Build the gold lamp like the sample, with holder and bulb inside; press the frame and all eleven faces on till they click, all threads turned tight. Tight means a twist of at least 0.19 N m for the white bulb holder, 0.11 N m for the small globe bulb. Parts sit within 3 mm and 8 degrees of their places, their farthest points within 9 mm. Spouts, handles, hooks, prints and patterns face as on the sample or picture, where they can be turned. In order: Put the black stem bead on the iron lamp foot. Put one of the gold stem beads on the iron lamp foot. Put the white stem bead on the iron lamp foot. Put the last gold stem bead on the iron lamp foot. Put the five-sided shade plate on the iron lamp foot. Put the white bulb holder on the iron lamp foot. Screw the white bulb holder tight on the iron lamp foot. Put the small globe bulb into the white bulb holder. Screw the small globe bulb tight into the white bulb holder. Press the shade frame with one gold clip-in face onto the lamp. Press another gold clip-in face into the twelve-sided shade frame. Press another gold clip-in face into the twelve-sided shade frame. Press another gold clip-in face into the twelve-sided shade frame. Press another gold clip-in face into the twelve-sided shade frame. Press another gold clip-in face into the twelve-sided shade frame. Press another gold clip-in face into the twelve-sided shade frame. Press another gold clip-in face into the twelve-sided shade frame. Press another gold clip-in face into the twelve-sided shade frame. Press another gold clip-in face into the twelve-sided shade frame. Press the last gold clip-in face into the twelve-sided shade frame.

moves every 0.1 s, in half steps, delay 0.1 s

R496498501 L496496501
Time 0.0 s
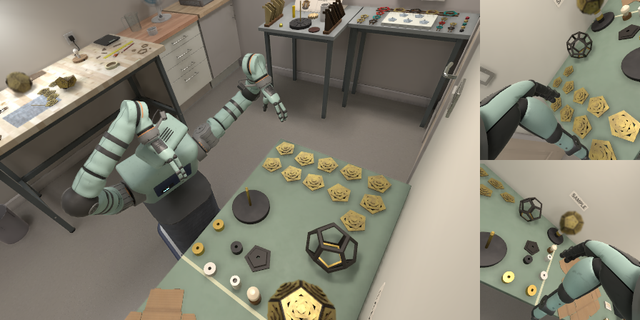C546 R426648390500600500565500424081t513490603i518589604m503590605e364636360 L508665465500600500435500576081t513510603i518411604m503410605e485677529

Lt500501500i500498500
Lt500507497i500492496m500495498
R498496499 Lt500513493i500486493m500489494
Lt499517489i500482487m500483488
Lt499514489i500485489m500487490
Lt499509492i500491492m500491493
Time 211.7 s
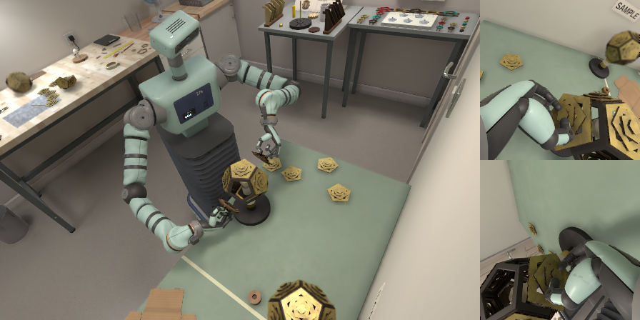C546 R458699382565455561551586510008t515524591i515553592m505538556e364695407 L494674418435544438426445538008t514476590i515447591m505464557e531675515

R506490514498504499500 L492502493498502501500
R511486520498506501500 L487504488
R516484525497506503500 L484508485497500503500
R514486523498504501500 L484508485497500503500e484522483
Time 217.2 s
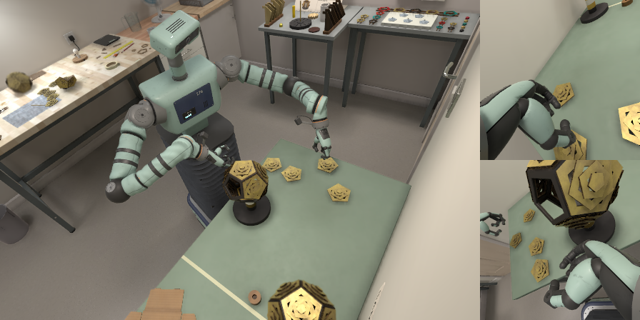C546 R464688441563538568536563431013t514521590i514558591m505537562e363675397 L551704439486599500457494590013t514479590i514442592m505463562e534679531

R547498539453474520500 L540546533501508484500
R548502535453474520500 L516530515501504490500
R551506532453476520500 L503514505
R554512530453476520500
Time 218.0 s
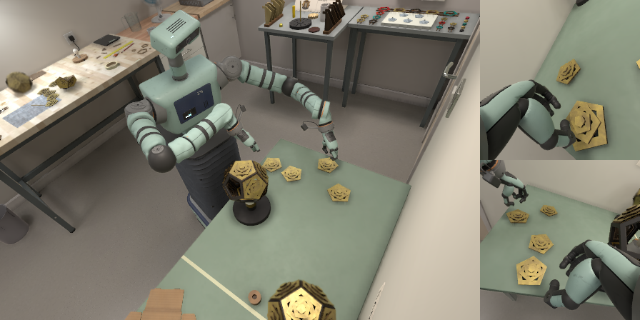C546 R487696454518592534553519418013t514521590i514558591m505537562e414646405 L562716447500600500462500593013t514479590i514442592m505463562e533684538

R557560510462484516500e581470580
R550568506467484513500e569488578
R530554503479488508500e545504555
R512536501488494505500
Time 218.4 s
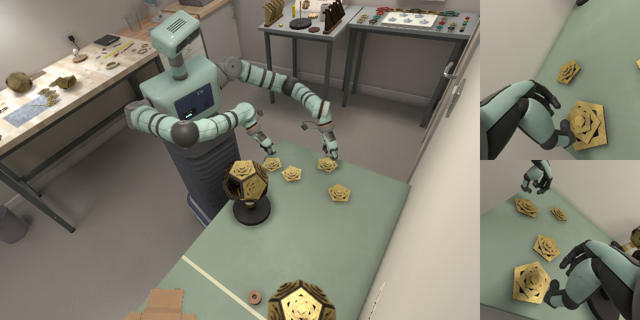C546 R499710455502600506563503422013t514521590i514558591m505537562e433639423 L562716447500600500462500593013t514479590i514442592m505463562e533684538

R500518500
R496504501498500499500
hold
hold
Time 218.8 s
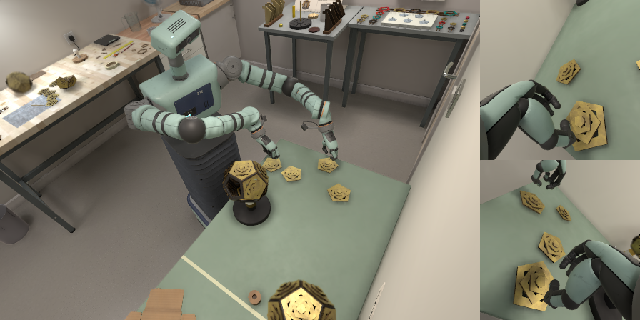C546 R501716455499600500565500424013t514521590i514558591m505537562e436640427 L561716446500600500462500593013t514479590i514442592m505463562e533684538

hold
hold
L496496499
hold
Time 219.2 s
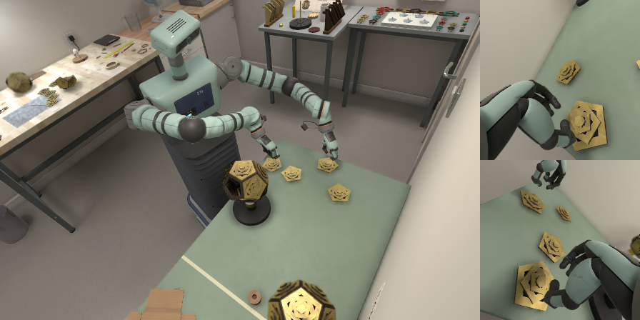C546 R501716455500600500565500424013t514521590i514558591m505537562e436640427 L562716447500600500462500593013t514479590i514442592m505463562e533684538

L496494499
hold
hold
hold
R498506501 L496506501
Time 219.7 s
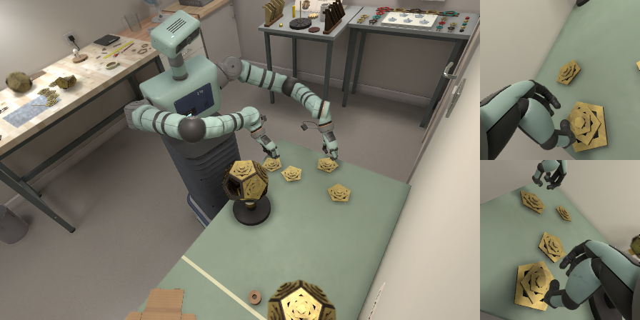C546 R501716455500600500565500424013t514521590i514558591m505537562e436640427 L561716446500600500462500593013t514479590i514442592m505463562e533684538

R498516501 L496516501
R498528499501500498500 L496526501498500499500
R496536499 L496536501
R496536501 L496536501
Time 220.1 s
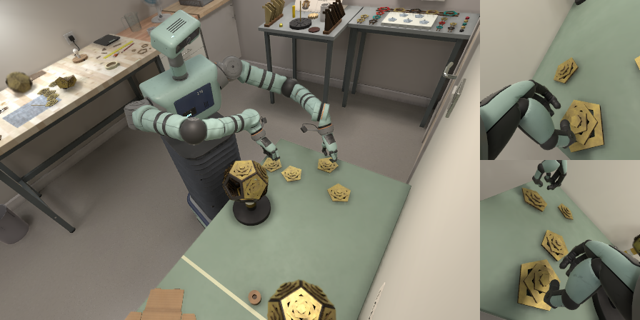C546 R501720455500600500565500424013t514521590i514558591m505537562e437643427 L561720446500600500462500593013t514479590i514442592m505463562e532686538

R498528501 L496526501
R498518499 L498516501
R496510499 L498508501
L496502501
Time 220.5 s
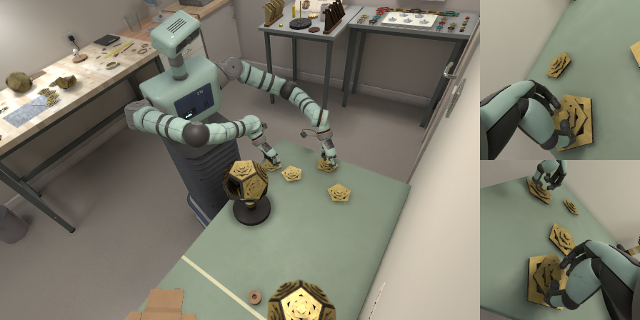C546 R501727455500600500564500424013t514521590i514558591m505537562e437648428 L561727446500600500462500593013t514479590i514442592m505463562e531689538

R498498501
hold
Rt500503500i500498500 Lt501498500i500503500
Rt500505500i500496500 Lt501495500i501505500
hold
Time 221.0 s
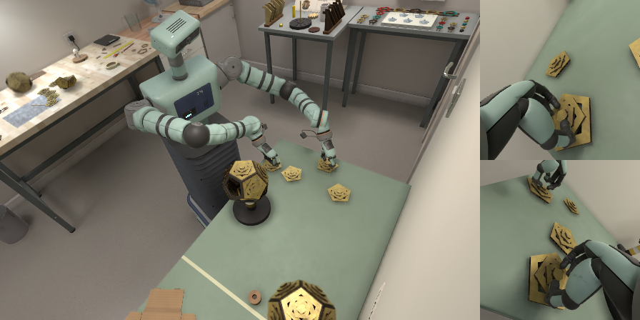C546 R501727455500600500565500424013t514521590i514557591m505537562e437648428 L561727446500600499462501593013t514478590i514443591m505463562e530689538

Ri500496500 Li500505500
Rt500499500i500496500 Lt499502500i500505500
Rt500498500i500499500
Rt500500499i500498499m500500499 Li501505500
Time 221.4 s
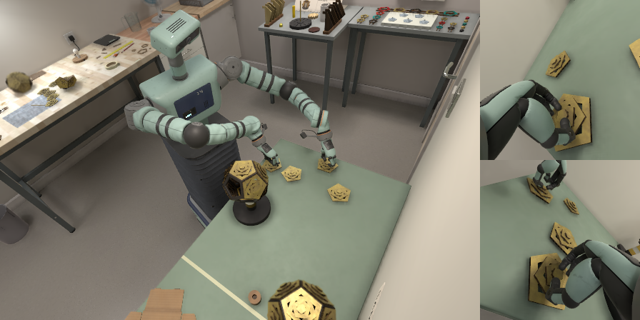C546 R501727455500600500565500424008t514524591i515554591m505537562e437648428 L561727446500600499462501593009t514477590i515447592m505463562e530689538

Rm500500497 Lt500501500i501505500
Rt500503499i500497499 Li501505500
Rm500500497 Li500506500
Rm500500497 Lt500499500i500501499
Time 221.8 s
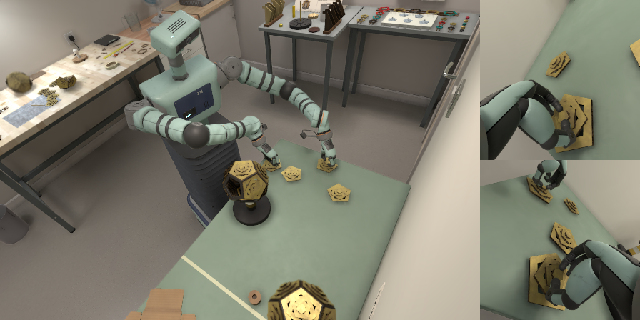C546 R501727455500600500565500424008t514524590i515553591m505537559e437648428 L561727446500600499462501592010t514479591i515450592m505463562e530689538

Lt500496499i500503498m500500499
Rm500500498 Li501504497m500500497
Li501504498
Lm500500497
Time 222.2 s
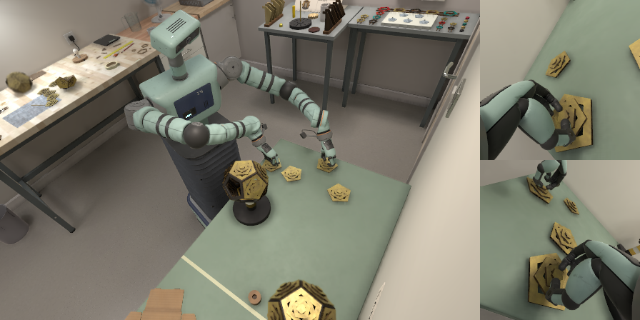C546 R501727455500600500565500424008t514524590i515553591m505537556e437648428 L561727446500600499462501593008t514477591i515449592m505463560e530689538

Lm500500497
hold
hold
R498494499 L498496499
R498488499 L498490499
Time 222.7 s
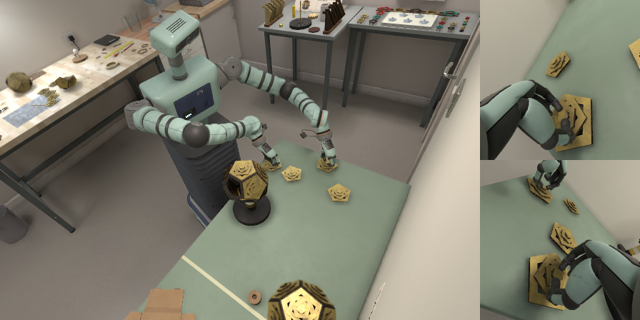C546 R501727455500600500565500424008t514524590i515553591m505537556e437648428 L561727446500600500462500593008t515477591i515449592m506463557e530689538

R495470496 L492474498500498506500t499499499m500500499
R492448493503502497500 L483458495500494513500
R484422483507504496500 L460452488501486525500
R479398471512506495500e459448455 L439454480501482538500m500500501
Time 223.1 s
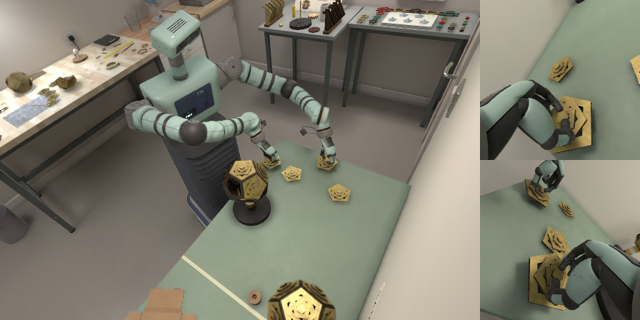C546 R500719454502600502564500423008t514524590i515553591m505537556e436643426 L558721445492600500459497591008t514477591i515450592m506463556e531687537

R475390464514508494500e445450446 L436462477502478544500t500498498i500503499e498496470
R472392459517510492500 L442472479501476548500t501498499i500502500
R473394457519510491500 L447480481501476552500
R472394454522512490500 L453482484501476552500
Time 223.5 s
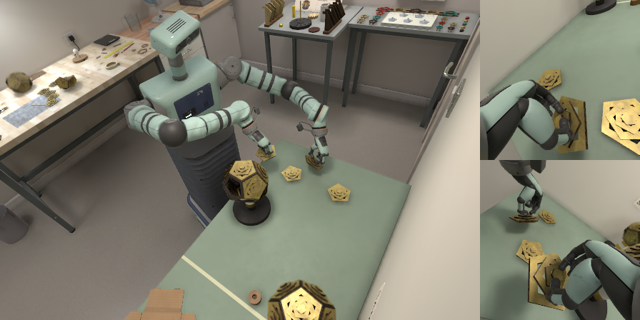C546 R495696446508599513559506419008t514524590i515553591m505537556e424631415 L544714440459591496448480583004t514475590i516454591m506463557e532685532

R468398451524514488500 L456486487501476552500t500498500i500502500
R466402451527514487500 L458486488501474552500
R472424459524510490500 L467490490500480542500t500496501i500504501m500500505
R485464479512506495500 L483494495501490519500t500495501
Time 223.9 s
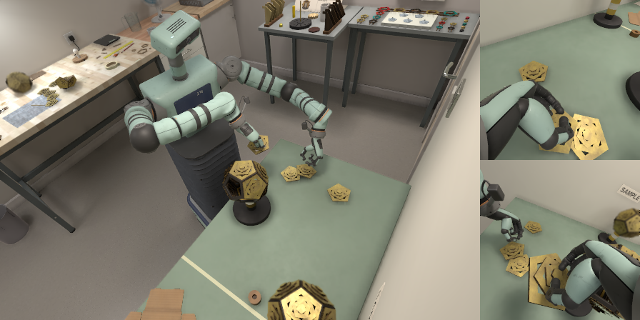C546 R489674436519593530552516416008t514524590i515553591m505537556e407624405 L534711437428568487445457572002t515473590i516455591m506463557e531686530

L496496501t500495500i500502500
Lt500495500
Lt500495500
hold
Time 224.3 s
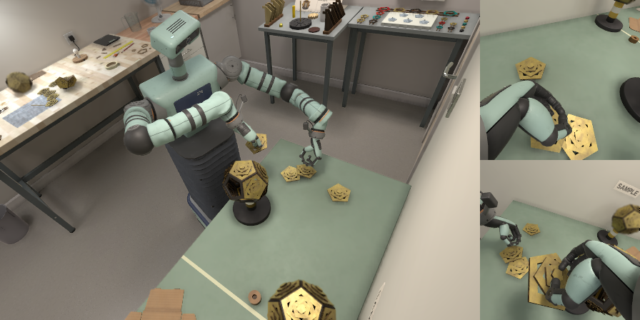C546 R489672435521592533551518416008t514524590i515553591m505537556e402624403 L533711437425565485446454570000t515468591i516457592m506463562e531686530

Lt500496500
L499496502499502496500t500499500i500499500
L503498505499504489500t500505500i499493500
L505500510497508474500t500511500i499488499
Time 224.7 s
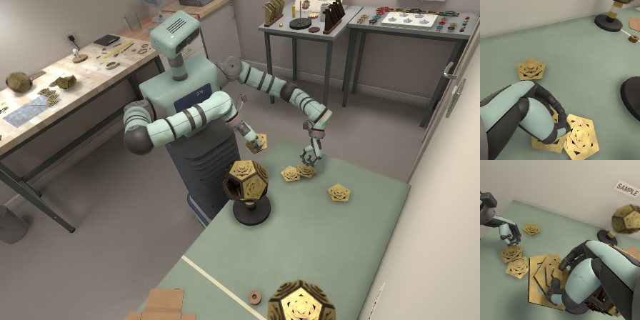C546 R489672435521592532551518416008t514524590i515553591m505537556e403624403 L533711437427567485445456571000t514466591i516456592m506463562e531686530

L509500513495514459500t500512499i499488499
L511498514496516451500
L509500511494518448500i499496500
L507502512494518448500
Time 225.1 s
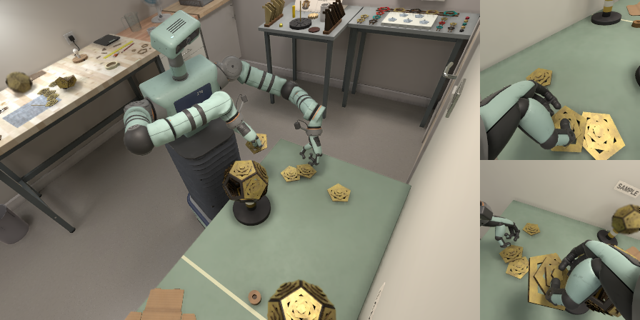C546 R489672435521592532551518416008t514524590i515553591m505537556e403624403 L537712439450586489442476578012t514478590i515443591m506463562e532686533

L507504512496518451500
L505506510497514462500
L502508507497508476500
L501504504498504487500
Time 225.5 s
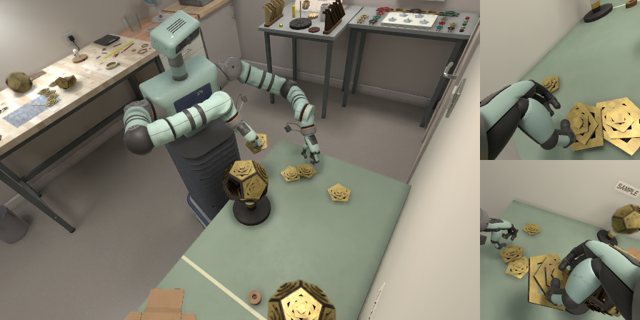C546 R489672435521592532551518416008t514524590i515553591m505537556e403624403 L539714442479597490448497585013t514479590i514442591m506463562e531688538

hold
hold
L494506498
L492516498
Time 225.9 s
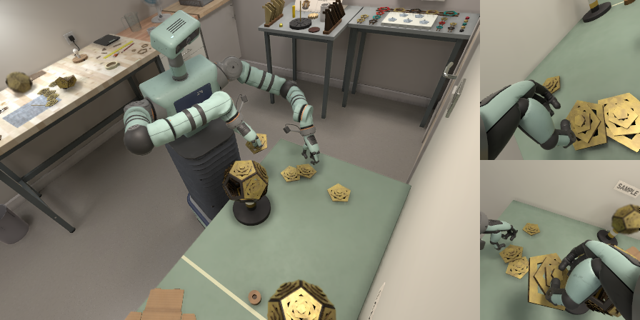C546 R489672435521592532551518416008t514524590i515553591m505537556e403624403 L540715442483598490449500586013t514479590i514442591m506463562e531688539

L491526495
L490534493
L489534495501500502500
L491528495
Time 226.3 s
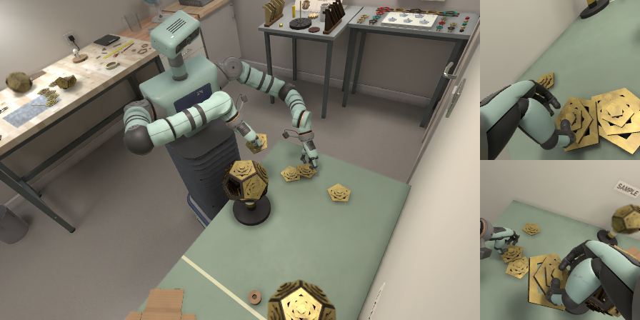C546 R489672435521592532551518416008t514524590i515553591m505537556e403624403 L538722441482598490449499586013t514479590i514442591m506463562e529692538

L492518498
L496508501
L498502501
hold
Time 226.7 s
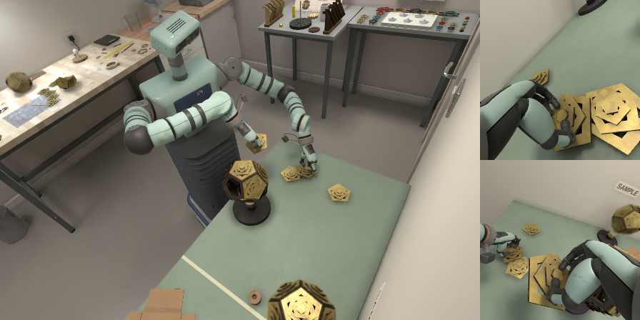C546 R489672435521592532551518416008t514524590i515553591m505537556e403624403 L537726440481598490449499586013t514479590i514442591m506463562e528694538

hold
Lt500497501i500502501
Lt500495501i500504501
hold
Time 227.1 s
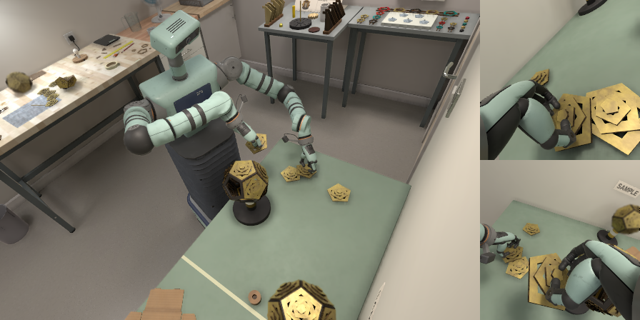C546 R489672435521592532551518416008t514524590i515553591m505537556e403624403 L537726440481598490449499586012t514478591i514443591m506463562e527694538

Lt500501500i501505501
Li501505500
Li501505500
Li500503500
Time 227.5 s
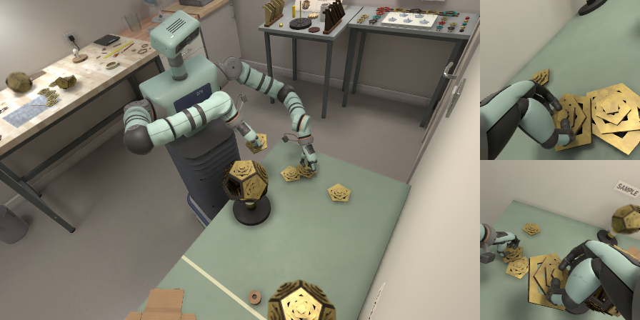C546 R489672435521592532551518416008t514524590i515553591m505537556e403624403 L537726440481598490449499586009t514477591i515448592m506463562e527694538

Lt500497499i500501499
Lt500496499i500502499m500500497
Lt500496499
hold
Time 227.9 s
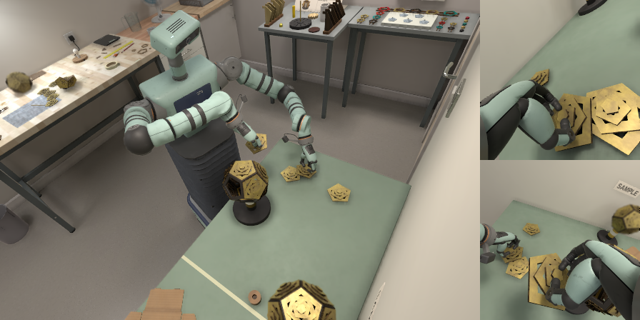C546 R489672435521592532551518416008t514524590i515553591m505537556e403624403 L537726440481598490449499586009t514477591i515448591m506463561e528694538

Lm500500497
hold
R498496499
R495490496 L498496501
R492482491 L498490501
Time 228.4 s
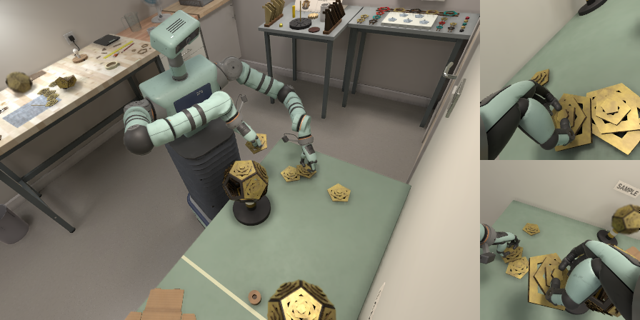C546 R489672435521592532551518416008t514524590i515553591m505537556e403624403 L537726440481598490449499586008t514476591i515448592m506463557e528694538

R481462478505502497500 L496472499499498502500t500498499m500500499
R468440459508504494500 L492454498500496508500
R458430444513506491500 L478446491500490523500
R451430432518508489500 L463448485500484537500
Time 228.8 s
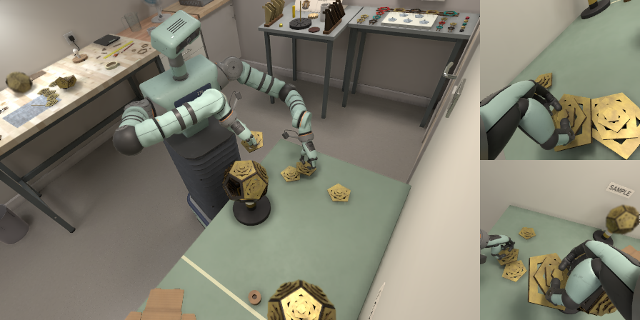C546 R484662428524590536550520416008t514524590i515553591m505537556e395621401 L536720440476597489447496584008t514476591i515448592m506463556e529692537

R450442423523510486500 L457460483501482546500m500500501
R449456418528512483500 L459472484502480551500
R447476416532512482500 L463480485501478552500e493508481
R449494417534512483500 L466484488499478552500
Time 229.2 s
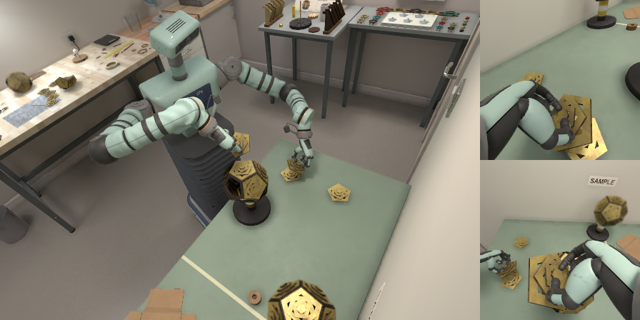C546 R474651411538578550546531417008t514524590i515553591m505537556e376624397 L526712436446582484440475576008t514476591i515448592m506463557e530689533

R451514417534512485500 L467488490499478554500
R453532418531512486500 L471490492499478554500
R460552424529512488500 L473492492499478552500
R464566429526510489500 L471492492499480552500
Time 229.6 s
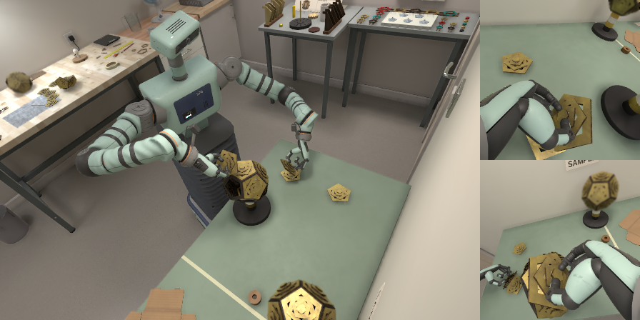C546 R464655392551558563543547423008t514524590i515553591m505537556e360634395 L519709433421554472443450565008t514476591i515448592m506463557e528692532

R472578440521508492500 L471492494501480554500
R482580455516506496500 L471494494501478554500
R494556479509504498500 L469494491499478554500
R502526499502502499500 L469492493499478552500
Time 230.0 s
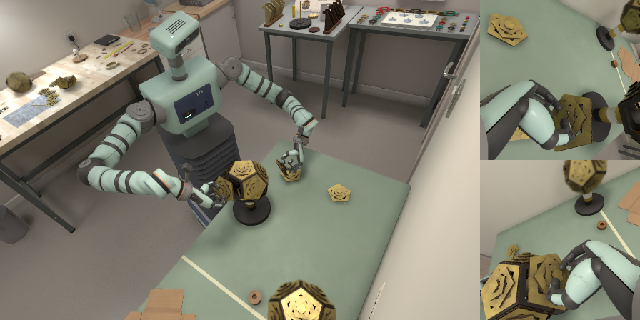C546 R459672380557545568541556428008t514524590i515553591m505537556e354646395 L512707430411519458458429557008t514476591i515448592m506463557e525697533

L465492492499478552500e465540504
R500498506500500500500 L461492491499478552500e460542503
L456490487499478552500e460540503
L453488484499478552500e458540500
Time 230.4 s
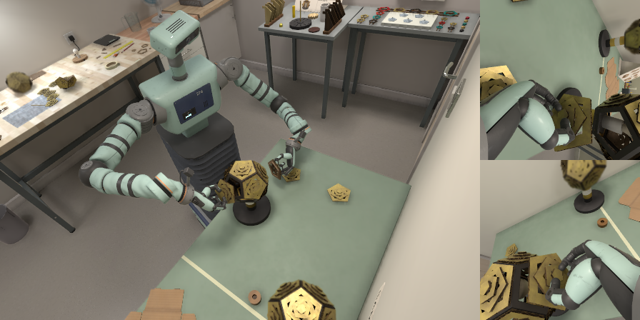C546 R459674380558544568541556428008t514524590i515553591m505537556e354648395 L504704427419484444481416551008t514476591i515448592m506463557e518705535

L448484479500480550500e456538493
L445480476500482544500
L456482479499488531500
L471486485501492519500
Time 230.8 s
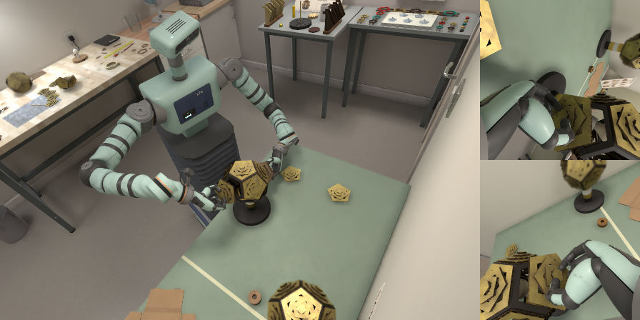C546 R459674380558544568541556428008t514524590i515553591m505537556e354648395 L493700421438459433504413550008t514476591i515448592m506463557e508714534

L487492494500496508500
hold
hold
L499496502500500500500
hold
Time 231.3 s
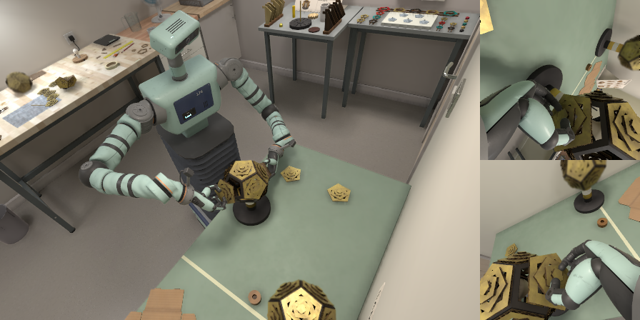C546 R459674380558544568541556428008t514524590i515553591m505537556e354648395 L491699419443455432508414550008t514476591i515448592m506463557e506715533

R501496504
R500496506
hold
hold
hold
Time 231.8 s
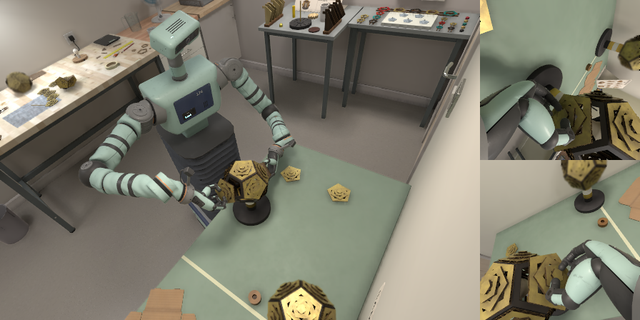C546 R459674381558545568541556428008t514524590i515553591m505537556e354648395 L491699419443455432508414550008t514476591i515448592m506463557e506715533

R504500507501502498500 L499494498
R509504513 L496490493500498500500
R513508518501504498500 L491488487501496502500
R516508523501506498500 L489484482
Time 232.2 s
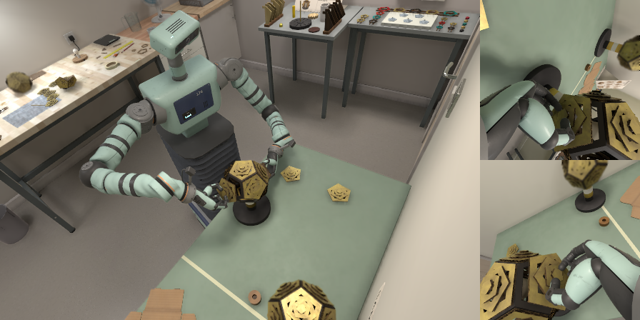C546 R461675382559544568541556428008t514524590i515553591m505537556e354648395 L491698418444455431508414550008t514476591i515448592m506463557e506715532

R515508521 L488486484500498500500
R511506518 L491488489500498500500
R509504513 L492488491
R509502513 L492490493
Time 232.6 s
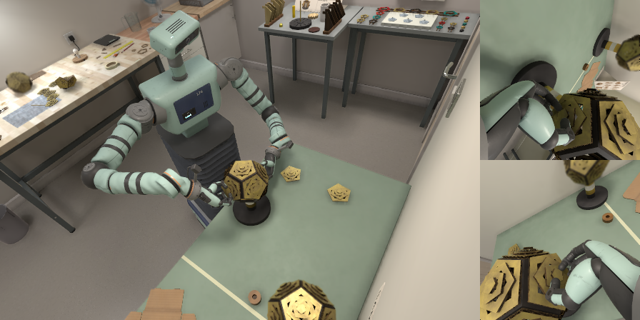C546 R464677386561543567540556427008t514524590i515553591m505537556e356649395 L488696414445455430507414550008t514476591i515448592m506463557e506714528

R509502513 L492492493
R507502512 L492492493
R509504513 L492492493
R511504514 L490490493
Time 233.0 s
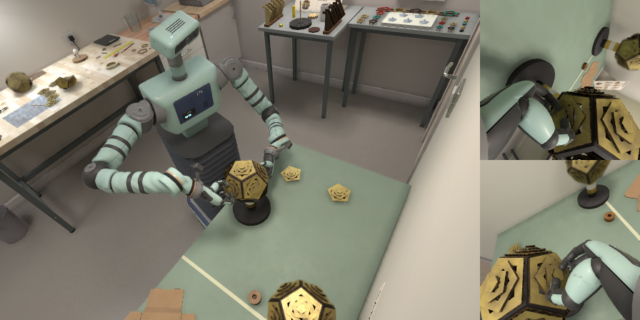C546 R465678387561543566540556427008t514524590i515553591m505537556e356650395 L487695413445455430507413550008t515476590i515448591m506463557e506714527

hold
R509504513 L490492493
Lt500498500
Lm500500499
Ri500497500 L492492493
R504500507t500501500i500499500 L496496499t500499500i500501500
R499498502t500499500i500501500 L499500504t500501500i500499500m500500501
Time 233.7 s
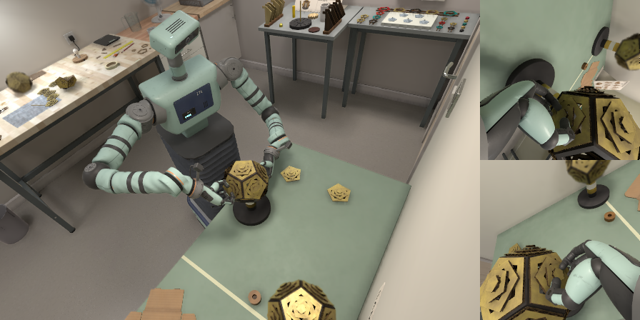C546 R465678387561543566540556427008t514525589i515554590m505537556e357650395 L487695413445455430507413550008t515476590i515448591m506463556e506714527

R498496499t500498500 L501500504t500502500m500500501
Ri500502500 Lt500503500i500497500
hold
Rt500499500m500500502 L501498504t499501500i499497500m500500502
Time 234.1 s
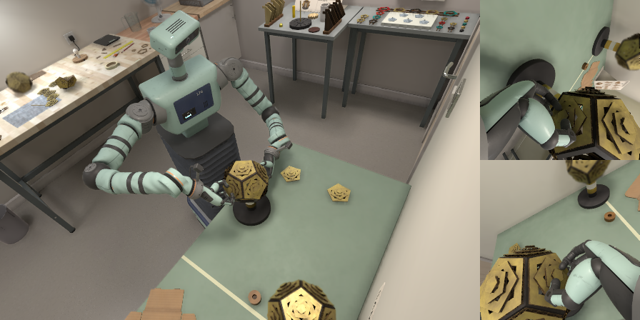C546 R465678387561543567540556427010t514523589i515555590m505537556e356650394 L488695413445455430507413550011t515478590i515446591m506463557e506714527

R496494501t500499501i500501501m500500504 L502500507i499497500m500500503
R491490495t500499501i499501501m500500505 L507502512m500500504
R482482482i499501501 L521512527
R473468471m500500502 L531520538e499508533
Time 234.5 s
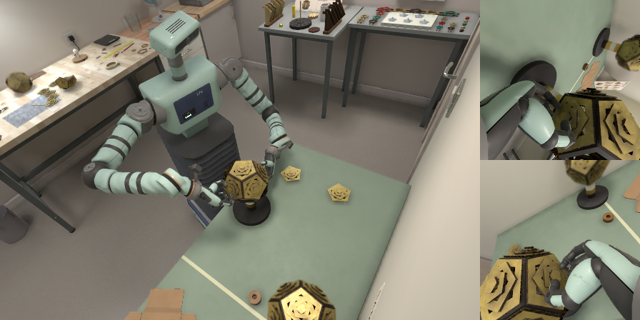C546 R464677386561543567540556427012t514522590i514556591m505536560e356649395 L489696415445455430507413550013t514479590i514443591m506463561e506714528

R473448471i500501500m500500501 L529518538m500500501e497508530
R477432479m500500501 L521514527e500504521
R485442487 L512506516e500502508
R492462493
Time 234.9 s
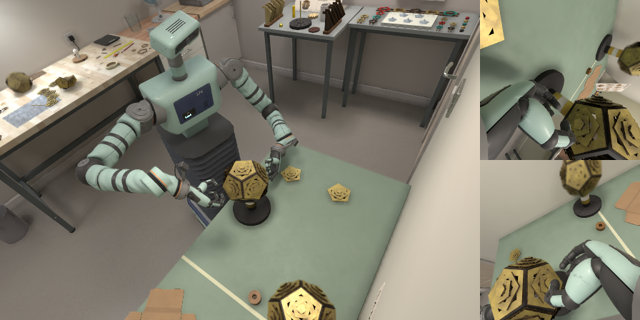C546 R458665379561543567540556427013t514522590i514557591m505536562e353645396 L495700422445455430507413550014t514479590i514442591m506463562e506715535

R497480497
hold
L499498502
R499496504
hold
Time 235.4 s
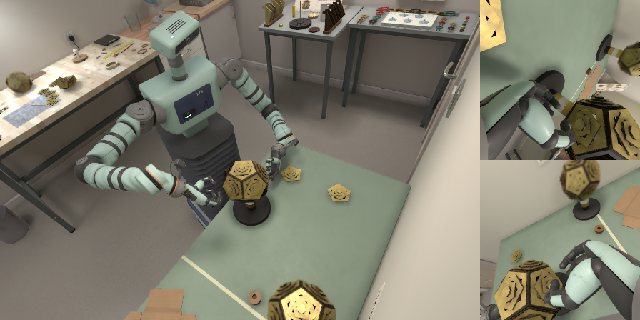C546 R457662378561543567540556427013t514522590i514557591m505536562e353643396 L495701422445455430507413550014t514479590i514442591m506463562e506716536

hold
hold
L501498502
hold
L501496504
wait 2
L499498502 B501504498
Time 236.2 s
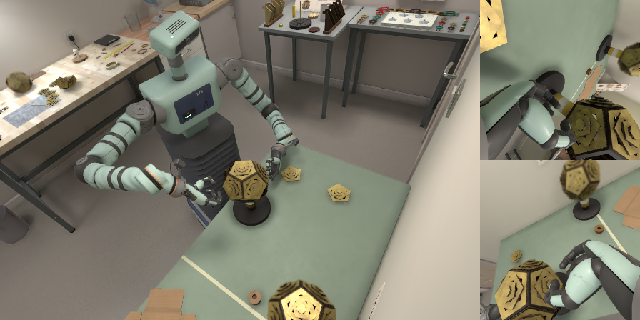C546 R457662379561543567540556427013t514522590i514557591m505536562e353643396 L495701422445455430507413550014t514479590i514442591m506463562e506716536

B505515491
R505496506500500500500 B510529482
B514541475
B516547472
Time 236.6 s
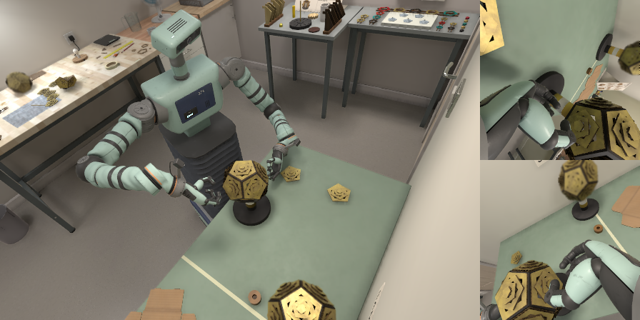C546 R458662379563542565538556426013t514522590i514557591m505536562e357643400 L497700421443456431508413549014t514479590i514442591m506463562e513716536

B516547473
R494498500 B514540477
B510527483
B504512492
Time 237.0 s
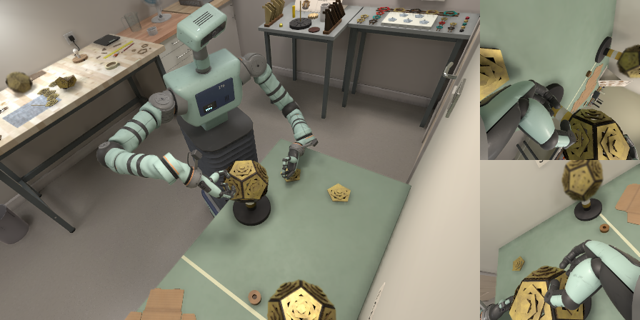C546 R470662383568543560531556423013t514522590i514557591m505536562e366643411 L512701422438454436513414549014t514479590i514442591m506463562e533716534

hold
hold
hold
hold
